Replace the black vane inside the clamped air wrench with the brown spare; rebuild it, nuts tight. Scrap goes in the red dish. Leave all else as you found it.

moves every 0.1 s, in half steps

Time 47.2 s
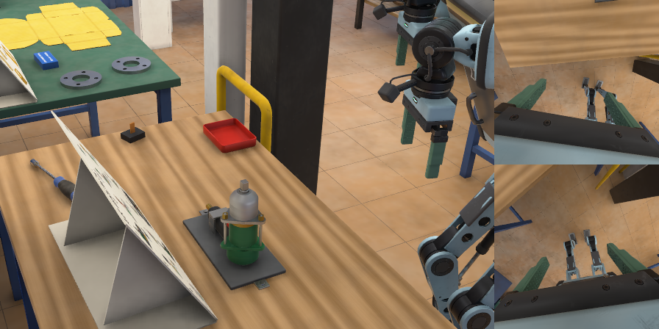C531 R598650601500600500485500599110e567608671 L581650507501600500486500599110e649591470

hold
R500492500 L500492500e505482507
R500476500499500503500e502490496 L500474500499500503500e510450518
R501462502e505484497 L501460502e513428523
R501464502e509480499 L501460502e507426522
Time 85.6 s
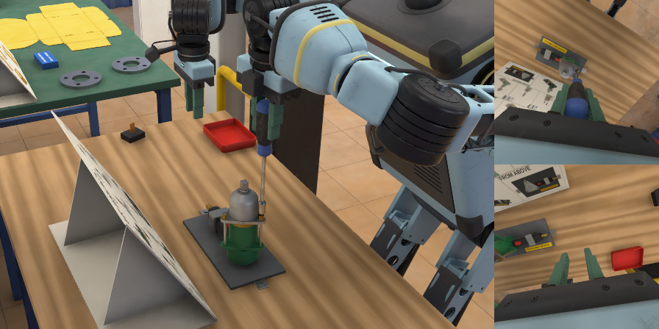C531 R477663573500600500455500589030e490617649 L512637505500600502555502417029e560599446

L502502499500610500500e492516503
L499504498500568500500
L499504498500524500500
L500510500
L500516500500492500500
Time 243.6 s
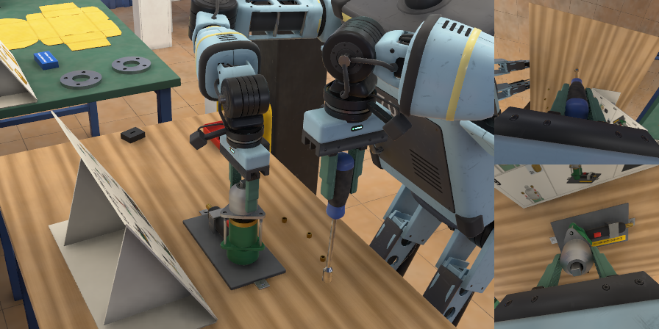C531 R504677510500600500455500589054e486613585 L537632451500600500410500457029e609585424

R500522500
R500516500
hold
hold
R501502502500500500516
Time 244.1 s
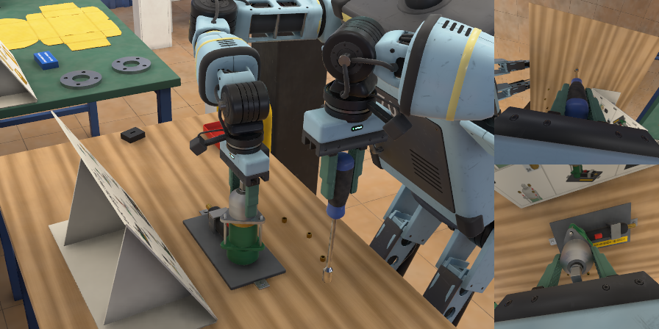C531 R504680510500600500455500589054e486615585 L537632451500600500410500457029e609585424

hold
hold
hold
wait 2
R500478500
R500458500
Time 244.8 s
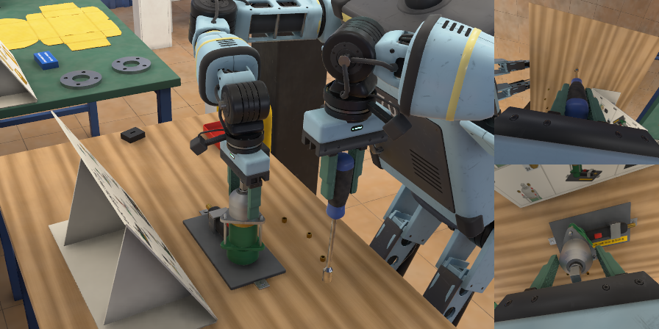C531 R504678511500600500455500589070e486614585 L537632451500600500410500457029e609585424

R500442500
R508444504500504500489e503462505
R535470520500516500500
R565510538500532500471
R586546548500548500500
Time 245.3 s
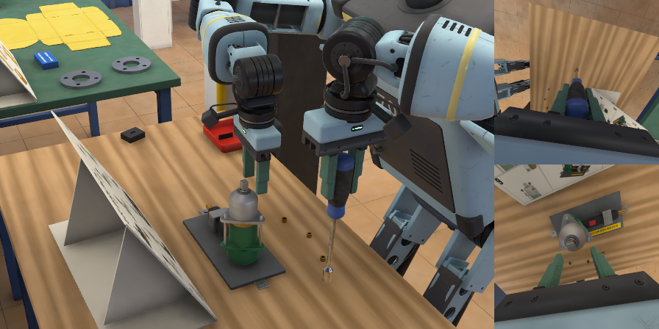C531 R509669513500600500463500593052e486608588 L537632451500600500410500457029e609585424

R597566553500560500478
R597580553500568500500e501528487
R589590548500570500500e504538478
R574596541500562500500e505552475
R556594532499550498500e505560479
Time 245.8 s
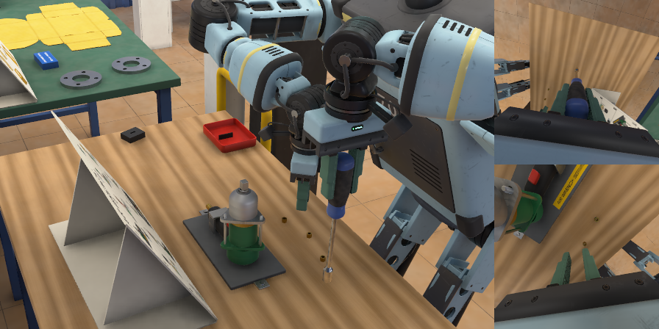C531 R534689527499600500519500598023e486618584 L537632451500600500410500457029e609585424

R532576519499532498500
R513554508500518500500
R502528503
R500508500500502500500
hold
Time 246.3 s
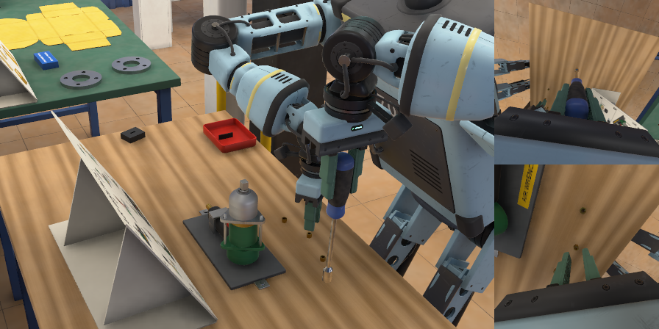C531 R540704531500600500540500592023e487626582 L537632451500600500410500457029e609585424

hold
R500500500
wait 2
R503516501
R504532499500502500500
R503536501
R500530500
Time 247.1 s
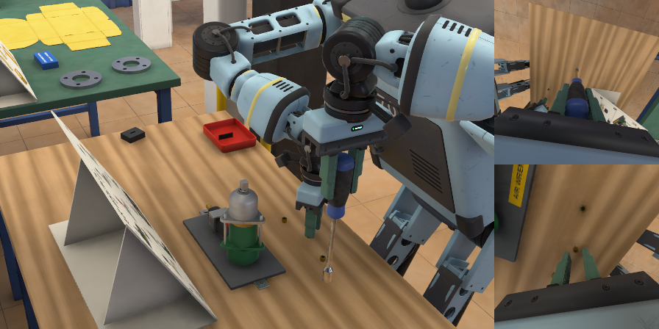C531 R540710530500600500541500591023e487630582 L537632451500600500410500457029e609585424

R498518501
R500506500
hold
R500498500500500500477
hold
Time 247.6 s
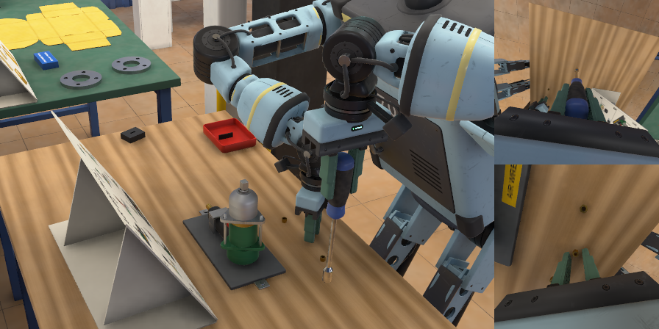C531 R540712530500600500541500591015e488632582 L537632451500600500410500457029e609585424

R500500500
hold
hold
hold
R499482498
R494462495e497470502
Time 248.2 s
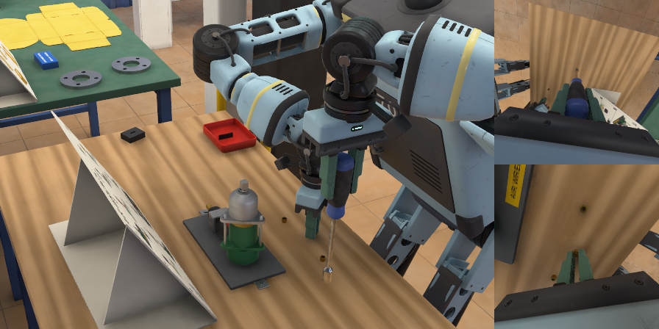C531 R540709530500600500541500591009e488631582 L537632451500600500410500457029e609585424

R478440479500504500500e495454503
R464424464500508500500e495448503
R449414450502510499500e497448502
R437408439500510500500e500448500
R432408433500512500500e504452495
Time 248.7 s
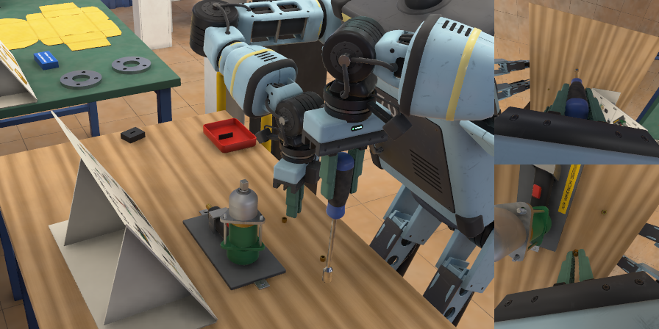C531 R529690520500600500547500588009e487617582 L537632451500600500410500457029e609585424

R433418434500512500500e508460487
R437432439500510500500e510470483
R445454448500506500500e511482480
R465488466500504500500
R484516484
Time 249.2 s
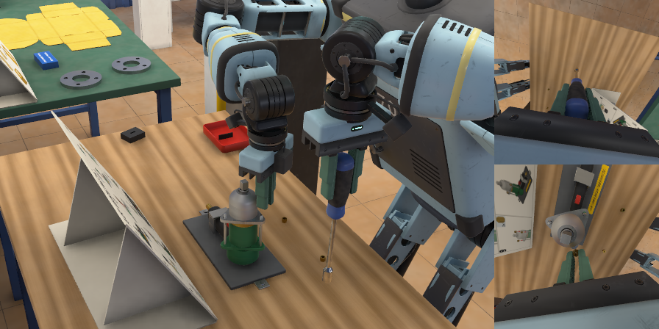C531 R514676505501600501554499584009e489611578 L537632451500600500410500457029e609585424

R495520496
hold
hold
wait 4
R502506499498500501500
R502512496
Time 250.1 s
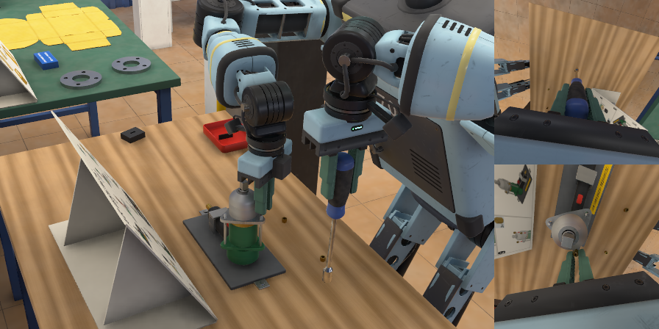C531 R513678504500600500554500584009e489613578 L537632451500600500410500457029e609585424

R501514497
R499514498
R500514500
R500512500
R500508500
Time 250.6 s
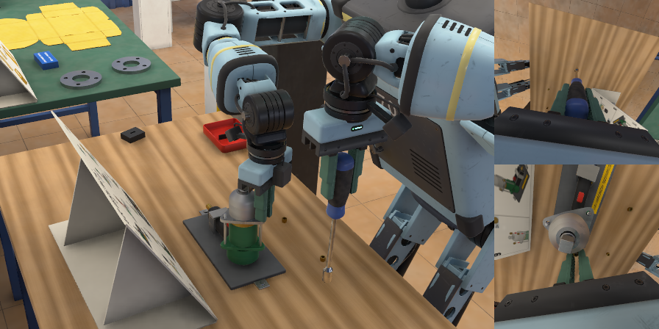C531 R513681504500600500554500584009e489615577 L537632451500600500410500457029e609585424

hold
hold
R500502500500500500513
hold
hold
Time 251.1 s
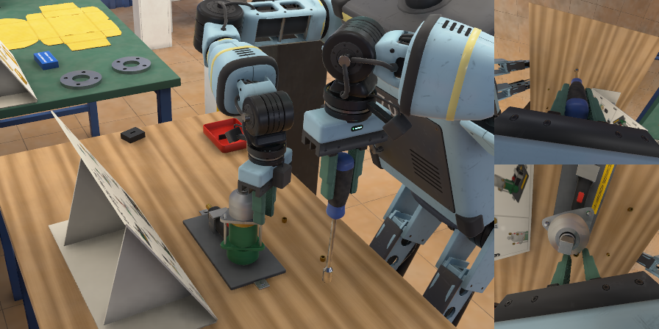C531 R513682504500600500554500584022e489615577 L537632451500600500410500457029e609585424

hold
hold
hold
R500480500
R501456502500498500500
R504434509500484500500
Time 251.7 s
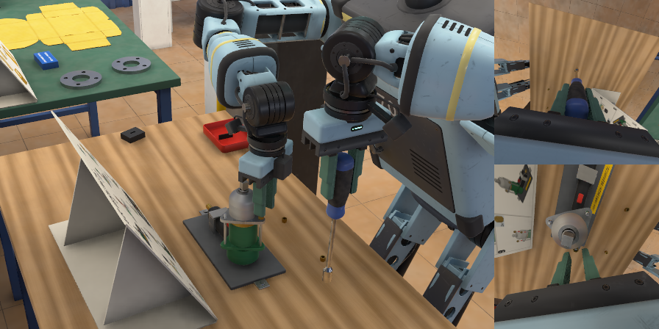C531 R514678504500600500554500584022e489613577 L537632451500600500410500457029e609585424

R509426523500470500500e496456522
R518454551500458500500
R526498577500450500500
R530544593500436500500
R532576599501424502500
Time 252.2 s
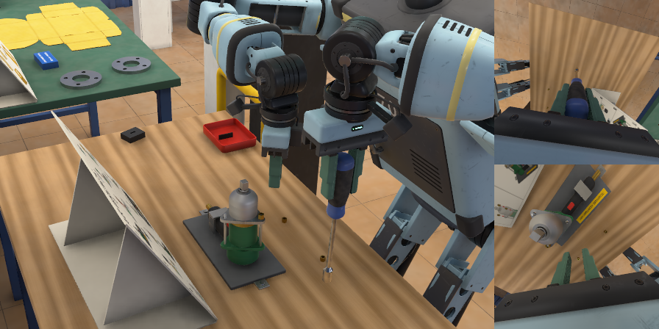C531 R520674523499600499506501600022e485609590 L537632451500600500410500457029e609585424

R531594595503420501500e482546556
R530600586502422499500e488548550
R526600574502432499500e491550540
R522592560502446499500
R513572540500464500500
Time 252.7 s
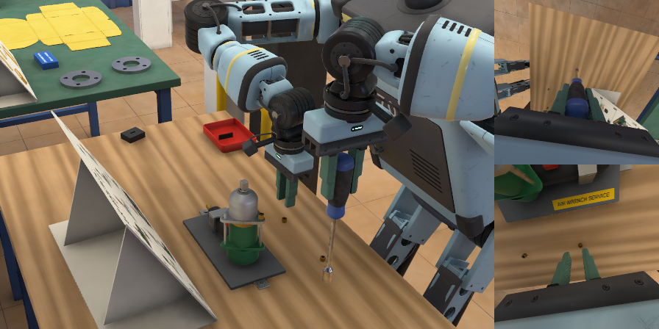C531 R527700543500600500447500585022e482623602 L537632451500600500410500457029e609585424

R506548520500482500500
R503526508
R501508502501498502500
hold
R500500500
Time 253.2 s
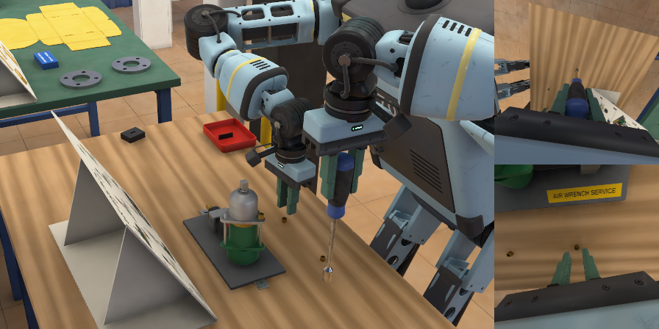C531 R527704544499600500442500581022e482627603 L537632451500600500410500457029e609585424

hold
hold
R501516502501502497500
R502532503
R502538503
R501530502
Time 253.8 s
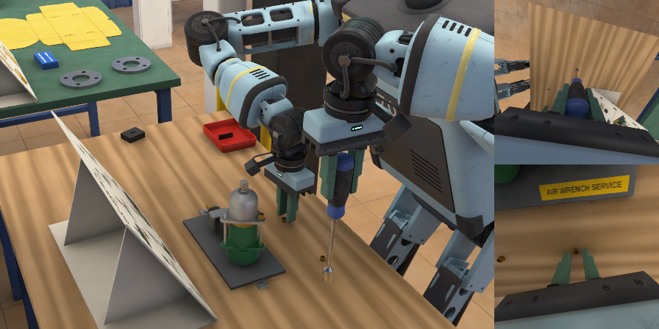C531 R528711545501600500443500582022e482631603 L537632451500600500410500457029e609585424

R502516499
hold
R500500500
R498500501500500500478
hold
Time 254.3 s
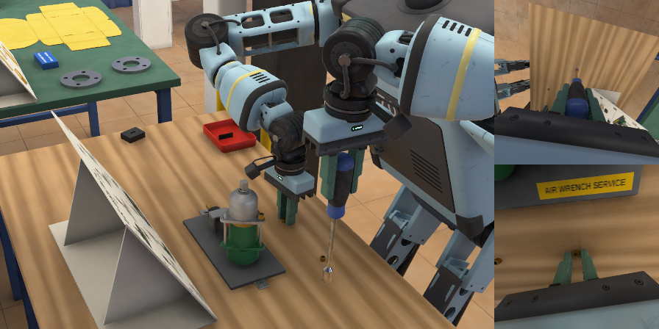C531 R528712545501600500443500582011e483632603 L537632451500600500410500457029e609585424

R500500500
hold
hold
hold
R499484498500498500500e498482497
R497464495500492500500
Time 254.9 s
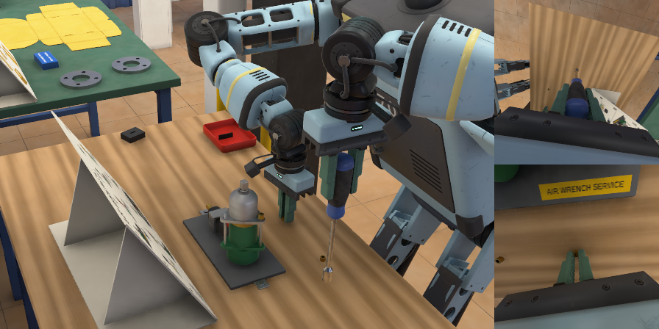C531 R527709544500600500442500581009e482631603 L537632451500600500410500457029e609585424

R483442482500478500500
R469426468500462500500
R455414456500444500500
R446406445500432500500
R441408439500428500500
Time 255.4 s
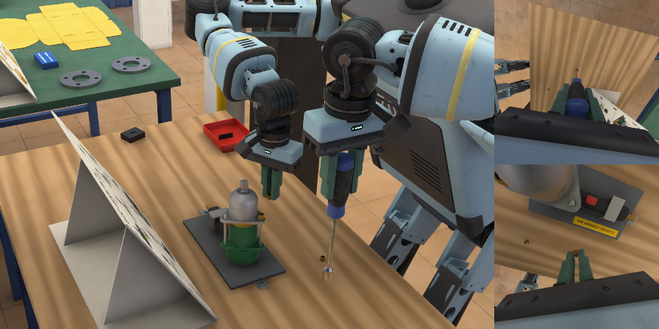C531 R517688534500600500411501546009e482616602 L537632451500600500410500457029e609585424

R440414437500428500500
R444432443500440500500e510464472
R452452451500456500500
R470488470501476502500
R487516487501490502500
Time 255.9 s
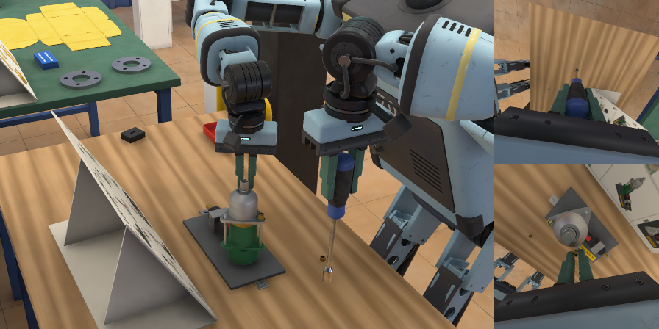C531 R505676522501600501400501506009e484609595 L537632451500600500410500457029e609585424

R495518496498496501500
hold
hold
hold
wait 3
R501506502
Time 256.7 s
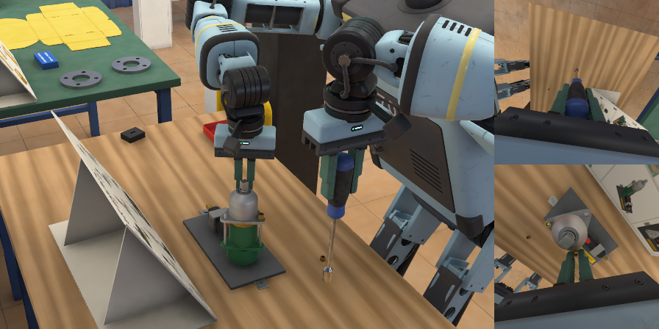C531 R504677521500600500400500505009e484610595 L537632451500600500410500457029e609585424

R504514502501498502500
R503516501
R502514499500500500500
R500514500
R498512501
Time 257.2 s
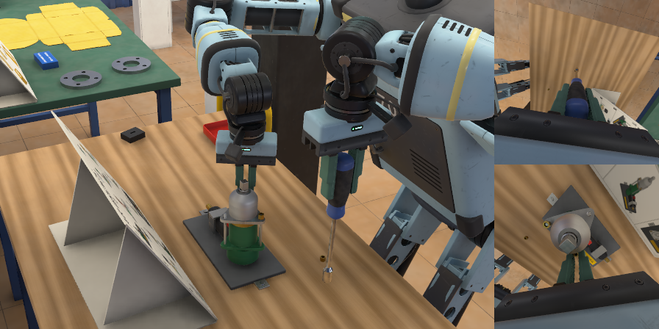C531 R505681521500600500400500505009e484612595 L537632451500600500410500457029e609585424

R500506500
R500502500
hold
hold
R500502500500500500513
hold
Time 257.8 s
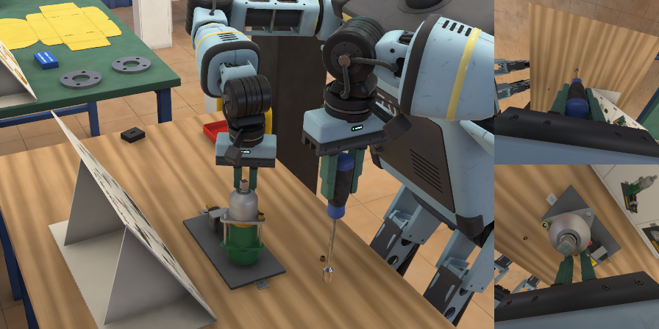C531 R505682521500600500400500505021e484613595 L537632451500600500410500457029e609585424

hold
hold
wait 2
R500478500
R500454500500496500500
R504422499500484500500
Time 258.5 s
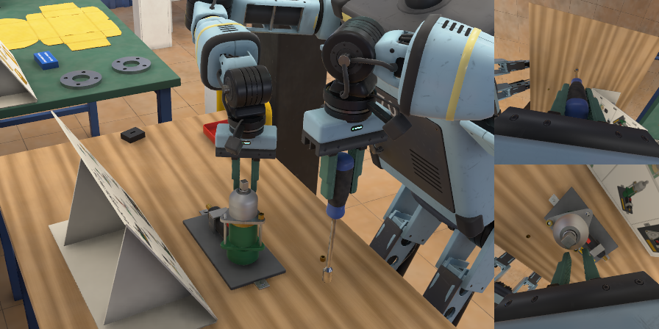C531 R505675521500600500400500502022e484611595 L537632451500600500410500457029e609585424

R511404498500470500500e508446502
R525406495500462500500
R545430488502458499500
R565482482502454499500
R580534479500448500500
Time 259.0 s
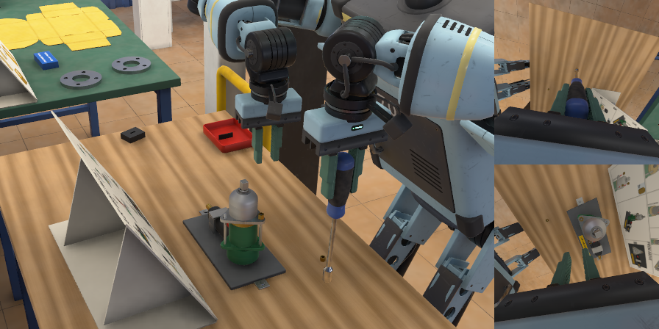C531 R516660518500600500407500464022e486601591 L537632451500600500410500457029e609585424

R585578479500438500500
R581602481500432500500e513552438
R575616483500432500500e515558441
R569618484500436500500e519566443
R559614487500444500500e521566449
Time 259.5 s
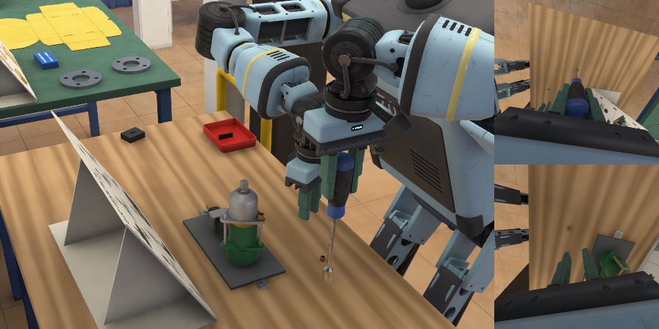C531 R535686514500600501440501420022e490616575 L537632451500600500410500457029e609585424

R546602490499456498500e522560458
R532580493499472498500
R515552497498484501500
R504528499
hold
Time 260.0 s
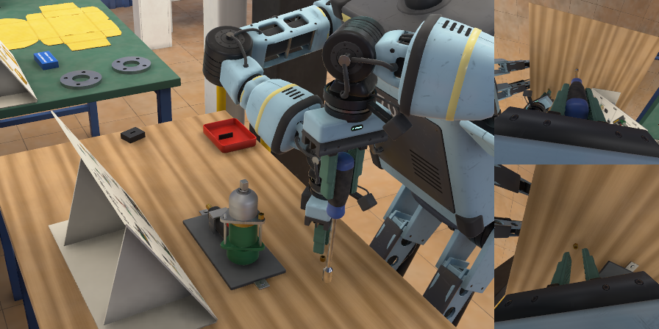C531 R543705512500600500462500408022e494627568 L537632451500600500410500457029e609585424

hold
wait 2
R501516502
R501532502499502498500
R501536502
R499528498500502500500
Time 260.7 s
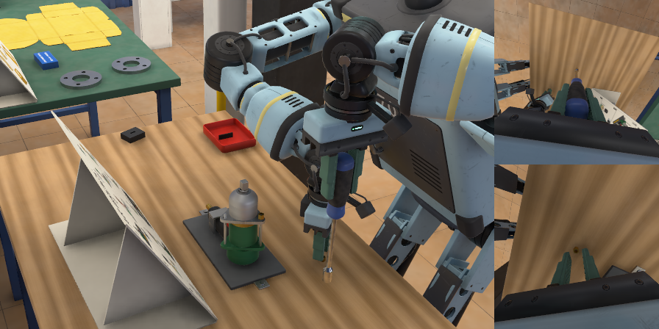C531 R543709512500600500461500408022e494630568 L537632451500600500410500457029e609585424

R500516500
hold
R500500500
R500500500500500500478
hold
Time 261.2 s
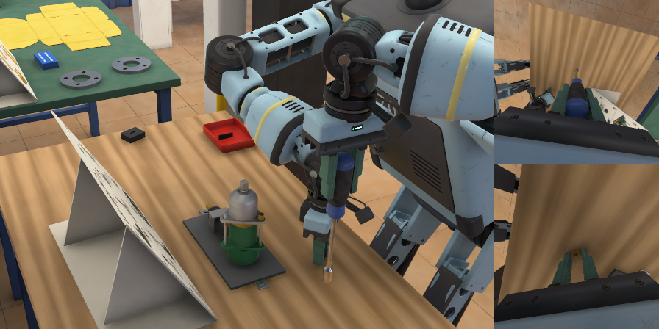C531 R543712512500600500460500408013e495632568 L537632451500600500410500457029e609585424

hold
hold
hold
hold
R499480498500498500500
R493456497500494500500
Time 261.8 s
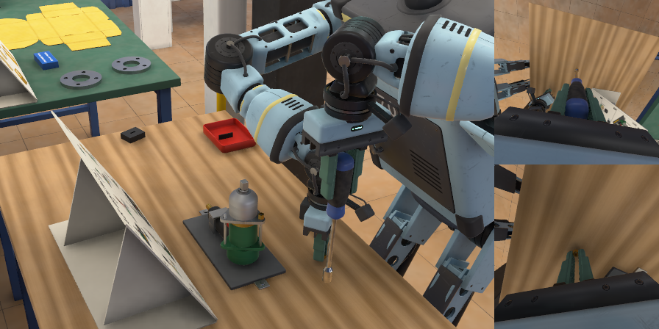C531 R543710512500600500461500408009e494631568 L537632451500600500410500457029e609585424

R476428497500486500500
R458408495500476500500e483436524
R441394492500466500500e481428532
R429390488502458499500e483434536
R419392488502454499500
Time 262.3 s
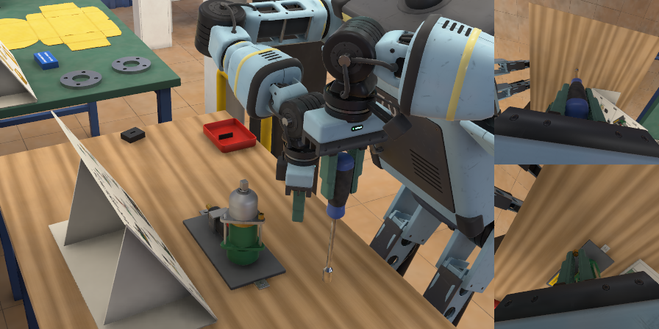C531 R528682510501600500490500401009e490615575 L537632451500600500410500457029e609585424

R412396488500452500500
R403404486500450500500
R398416485500452500500
R403450486500460500500e497484514
R412488488500466500500e497500507
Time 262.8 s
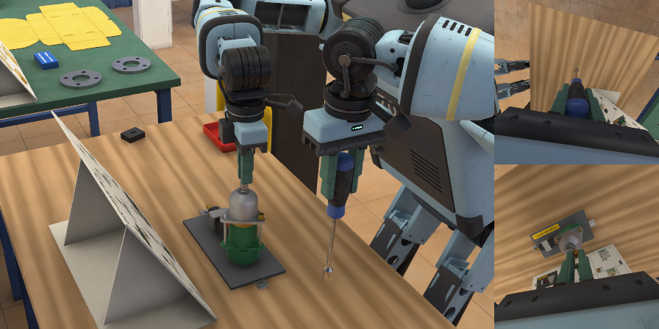C531 R502662506501600500531500405009e488606582 L537632451500600500410500457029e609585424

R436538491499470503500e496524498
R461574493499476503500e495542496
R481574496498484501500e497538495
R494554499500492500500
R501528502
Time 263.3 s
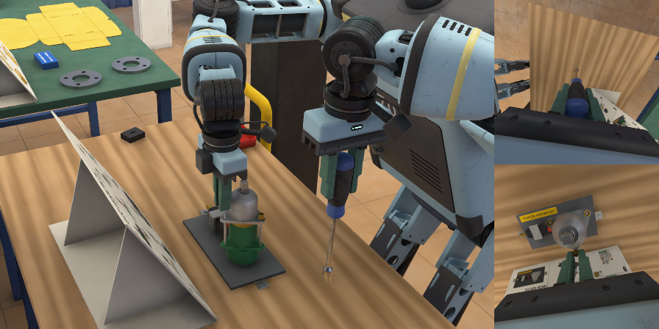C531 R494677505501600500546500411009e487614582 L537632451500600500410500457029e609585424

hold
hold
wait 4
R499508498498498501500
R499518498
R500522500
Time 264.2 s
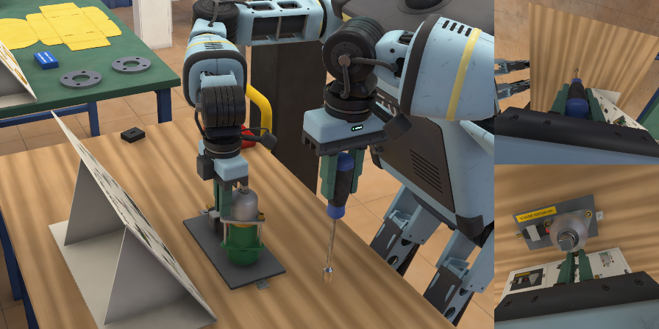C531 R494680505500600500546500411009e487616582 L537632451500600500410500457029e609585424

R500520500
hold
hold
hold
R500500500500500500513
hold
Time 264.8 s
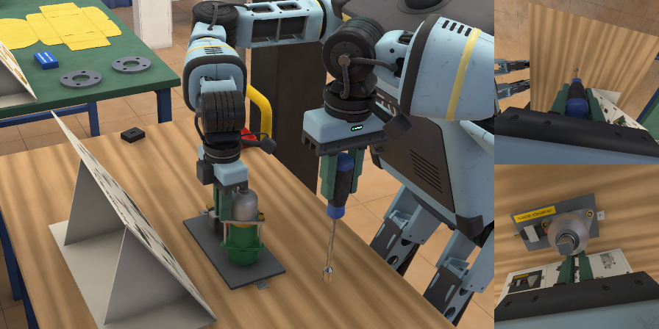C531 R494682505500600500546500411009e487617582 L537632451500600500410500457029e609585424

hold
hold
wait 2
R500480500 L495490513500502500500
R499458503500506500500 L485480532500504500500
R496430515500534500500 L472474558499508498500e459466525
